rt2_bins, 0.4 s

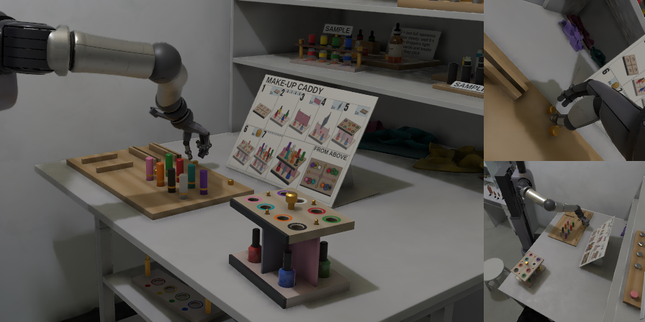R 615 -202 808, 0 0 -100, 91 -40 0, 24, tips 12 21 104, 20 58 105, 5 57 105, -9 34 55. Base. Camera -838 -1145 1327, 84 46 -30, 48 -88 2

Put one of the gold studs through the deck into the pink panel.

0 128 128 119 128 128 128 212 128 131 128 128 125 128 128 125 128 128 128 128 128 128 128
